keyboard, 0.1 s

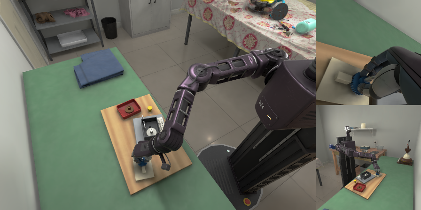R -44 682 270, -1 100 0, -99 -1 10, 13, tips 13 27 105, 20 51 106, 5 53 105, -8 33 56, -18 33 50. Camera 738, 2 77 63, 100 -3 0

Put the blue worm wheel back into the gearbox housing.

> x13
